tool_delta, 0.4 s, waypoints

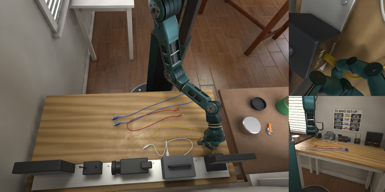R 392 907 163, 19 90 -39, 6 38 92, 13, tips 0 28 104, 7 4 149, -7 4 149. Base. Camera 967, 3 89 46, 100 -3 0

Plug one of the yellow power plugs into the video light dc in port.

R500496503501500500498i487493491m513493491 B500500500
